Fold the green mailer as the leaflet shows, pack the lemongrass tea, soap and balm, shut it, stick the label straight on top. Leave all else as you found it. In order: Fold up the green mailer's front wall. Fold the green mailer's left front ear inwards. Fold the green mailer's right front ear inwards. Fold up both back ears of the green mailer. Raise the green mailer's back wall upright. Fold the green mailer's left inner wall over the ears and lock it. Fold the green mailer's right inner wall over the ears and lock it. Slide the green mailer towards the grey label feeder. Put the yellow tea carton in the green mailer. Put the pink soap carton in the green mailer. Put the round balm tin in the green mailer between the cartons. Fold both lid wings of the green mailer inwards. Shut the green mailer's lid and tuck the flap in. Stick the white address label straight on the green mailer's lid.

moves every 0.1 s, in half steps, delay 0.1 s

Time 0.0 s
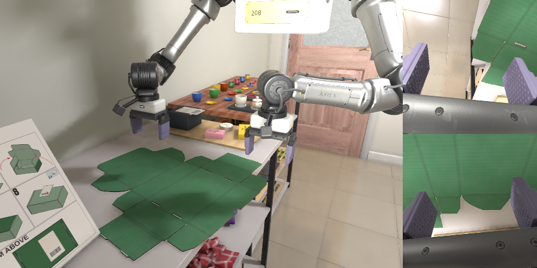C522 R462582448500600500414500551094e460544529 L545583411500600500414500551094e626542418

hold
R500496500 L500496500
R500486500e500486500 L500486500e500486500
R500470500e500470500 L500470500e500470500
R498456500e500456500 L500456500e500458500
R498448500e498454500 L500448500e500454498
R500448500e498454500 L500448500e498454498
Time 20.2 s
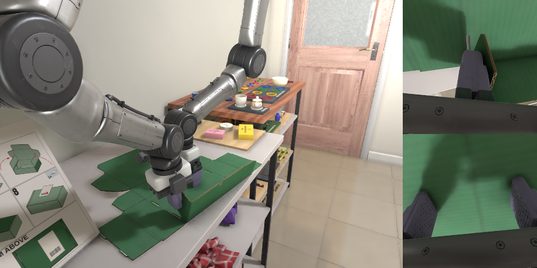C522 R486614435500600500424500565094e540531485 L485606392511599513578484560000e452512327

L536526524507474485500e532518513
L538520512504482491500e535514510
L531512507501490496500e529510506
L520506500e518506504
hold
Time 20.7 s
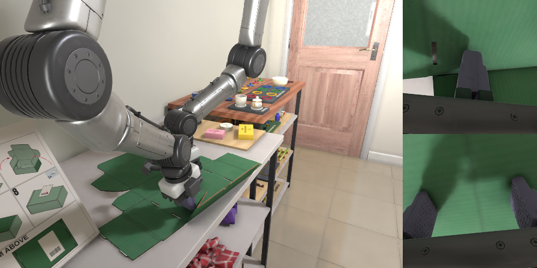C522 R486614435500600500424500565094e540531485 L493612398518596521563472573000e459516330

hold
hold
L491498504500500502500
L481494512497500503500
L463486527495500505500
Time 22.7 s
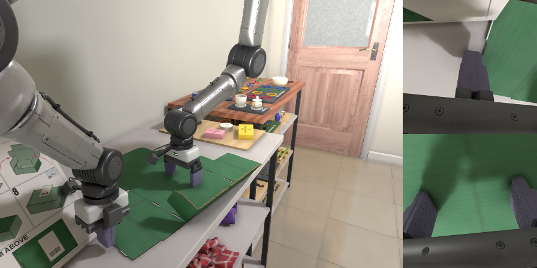C522 R486614435500600500424500565094e540531485 L448612365495600494565508576000e439500320

L508516508
L515506518
L513502515
L507498508
L507486508502500498500
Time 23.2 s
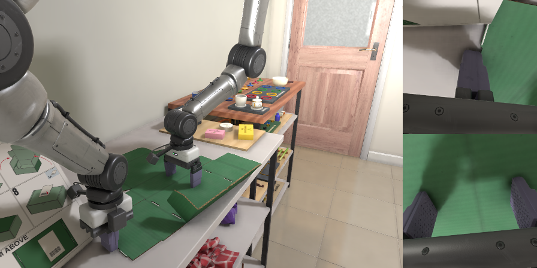C522 R486614435500600500424500565094e540531485 L450615367495600493565508576000e441503322

L508472508505500495500
L512462513508500493500
L517460518510500494500
L521460525510500494500
L526462530508500493500
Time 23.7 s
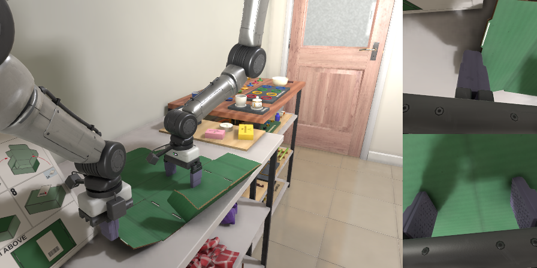C522 R486614435500600500424500565094e540531485 L451607368497600497565504576000e439499319

L533466536
L533472538505500497500
L515476518
L493480492
L485488482
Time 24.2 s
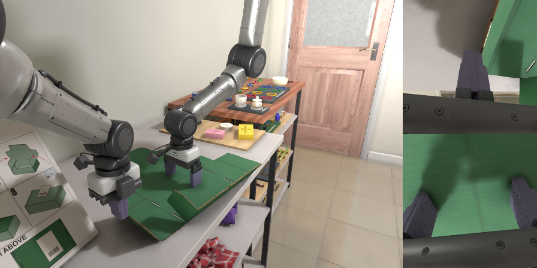C522 R486614435500600500424500565094e539531485 L455598372500600500565501576000e437495316

hold
hold
L498498498
R502514500500500500460 L498500500500500500540
R502504500500500500460 L504502509500500500540
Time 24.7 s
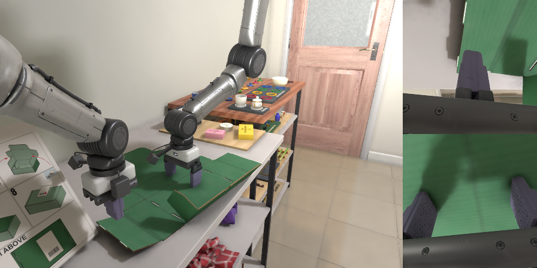C522 R486614435500600500424500565094e540531485 L454597371500600500565500576000e437494315

R504488501500502500460 L511504525500500500540
R515466499500506500500e519498518 L526506551500500500540e512536527
R529446500500514500500e536498524 L537512576500500500540
R547444502500524500460e555498520 L545516594500500500540
R563450501500534500460 L552518599500500500540
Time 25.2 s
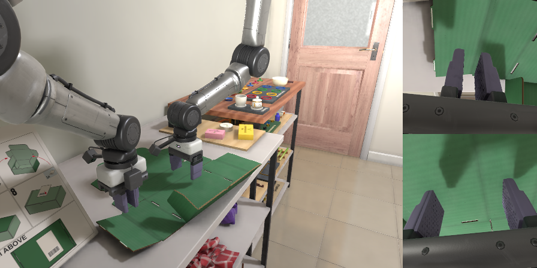C522 R490607435500600500428500570071e543531488 L459599383500600500565500576022e439501320

R570454499500538500460 L558518599500500500540
R572456499500538500460 L561518595500500500540
R571460495500538500460 L566518592500500500538
R574466491500538500460 L567522586e552554573
R586478482500534498463 L558530572
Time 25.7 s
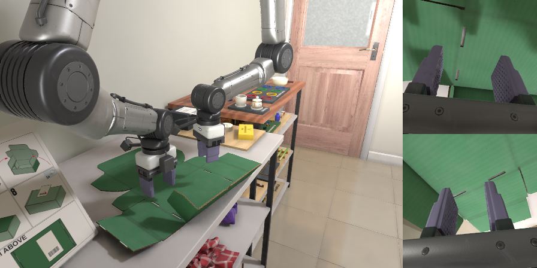C522 R510594434500600500458500591028e567529489 L476604410500600500565500576072e455521340

R598488472500530498500 L541538556
R603498461500528500500 L525542528
R604504457500526500500e573474477 L510542510
R604508455500526500500e567472476 L500536500
R599514460500526500500e563472475 L498528500
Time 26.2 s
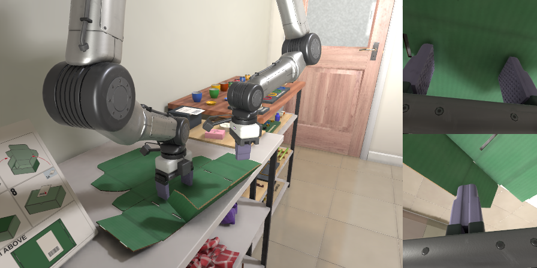C522 R533593426500600500480500598000e584524485 L482614418500600500565500576083e461526350

R589540476500528500500e550476478 L500518498
R567564500500530500500e530486486
R538576523500534500500e512496492
R516566532500534500500e501502496
R487536540500534500500e497502505
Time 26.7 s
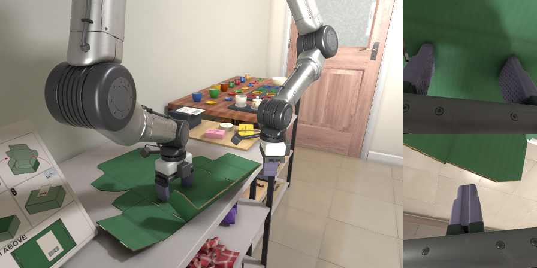C522 R550606425500600500507500600000e594519480 L482614418500600500565500576082e461526351

R470504545500532500500
R455482547500532500500
R445474545498530500500
R434476533495528503500
R422484518492524508500
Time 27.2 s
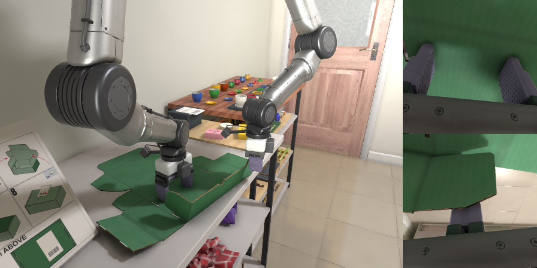C522 R540606435500600499535501594000e594519483 L482614418500600500565500576082e461526351

R418494499488522510500
R421502489483522511500e465518490
R433514479481524512500e468518487
R447524472481526514500e474514480
R463530463481526512500e480512469
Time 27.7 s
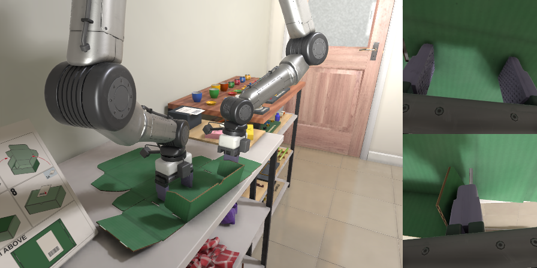C522 R520607432488598485554519582000e586524480 L482614418500600500565500576082e461526351

R472530457482522508500
R488524461489514504500
R496514471496508501500
R502506482
hold
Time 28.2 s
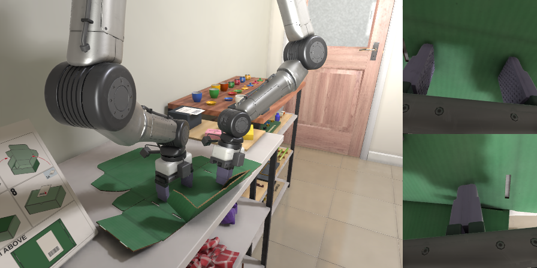C522 R516612424482596479563528573000e583525472 L482614418500600500565500576082e461526351

hold
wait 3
R503500503
hold
hold
hold
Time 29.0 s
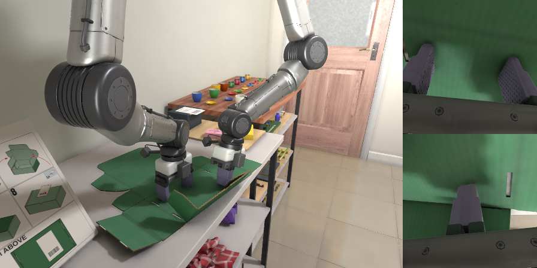C522 R516612424482596479563528573000e583525472 L482614418500600500565500576082e461526351

R497496514502500498500
R490492528505500495500
R478484553510500492500
R474480574513500488500 L498514498500500500460
R473480596516500485500 L500504498500500500460
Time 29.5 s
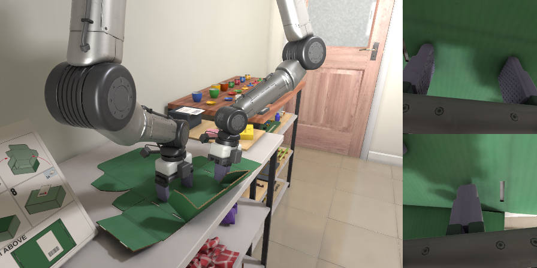C522 R514611429485597482563523574000e582526474 L482614418500600500565500576082e461526351

R478484610518500485500e480504555 L497492497500500500460
R487492616518500485500 L478474489
R495500618518500485500 L456460478498500502460
R498504614515500487500 L427470461495500503460
R499506608515500487500 L408488453495500503460e438470464
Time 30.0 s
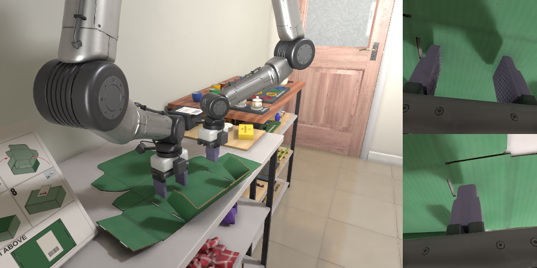C522 R509607457497600497565504576000e578526488 L478610416500600500565501576063e457525347

R499518588512500490500 L396498451497500503460e433466467
R496530556508500493500 L396498451497500503460e439464468
R499536524 L401498448495500505464e447464472
R499532506 L408502451
R500520500 L426514463497500503500
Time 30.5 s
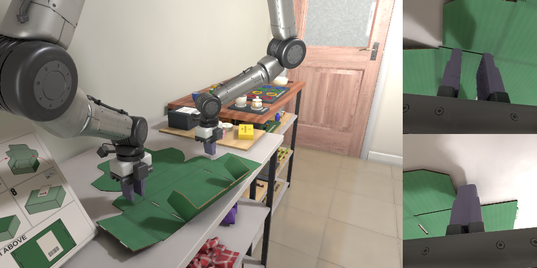C522 R509612476505600506565493576000e574526495 L453608403496600496565505576018e443516338

L450528477
R502500500 L479534491
L494532499
hold
L502506500
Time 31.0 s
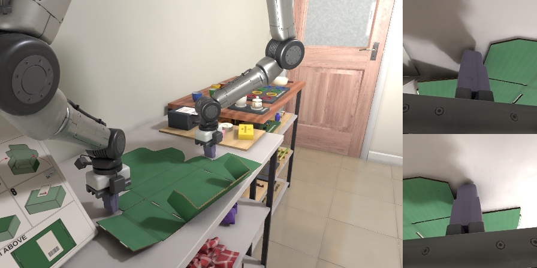C522 R509615476505600506565493576000e573526494 L442614397495600495565507576000e439514338

hold
hold
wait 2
R498500498 L500502502
hold
L500502502
